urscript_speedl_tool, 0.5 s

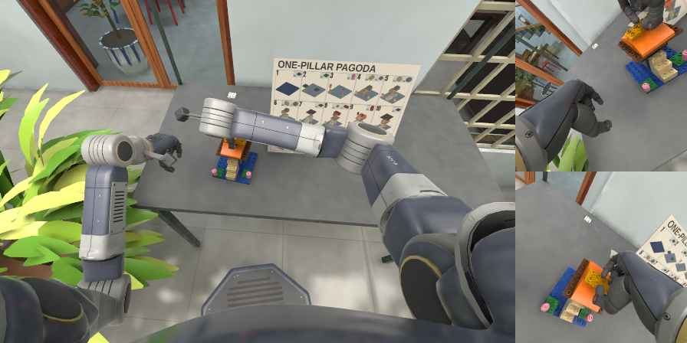R -66 522 421, 0 100 0, 23 0 97, 8, tips 17 31 106, 18 63 108, 6 44 68, -10 42 60, -22 40 54. L -252 556 365, 1 100 1, -23 2 -97, 23, tips 15 -20 125, 15 -73 125, 6 -43 74, -10 -40 66, -22 -39 59. Base. Camera 643, 0 86 51, 100 0 0

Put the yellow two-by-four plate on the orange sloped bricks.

speedl(in_tool([0.002, -0.006, 0.001, 0.00, 0.00, 0.00]), a=5) # right
rq_move(242) # right
set_thumb([0.000, 0.000, 0.000]) # right
set_index([0.000, 0.000, 0.000]) # right
set_middle([0.000, 0.000, 0.000]) # right
set_ring([0.000, 0.000, 0.000]) # right
set_little([0.000, 0.000, 0.000]) # right
speedl(in_tool([0.000, 0.000, 0.000, 0.00, 0.00, 0.00]), a=5) # left
rq_move(194) # left
set_thumb([0.000, 0.000, 0.000]) # left
set_index([0.000, 0.000, 0.000]) # left
set_middle([0.000, 0.000, 0.000]) # left
set_ring([0.000, 0.000, 0.000]) # left
set_little([0.000, 0.000, 0.000]) # left
set_base([0.000, 0.000, 0.000])
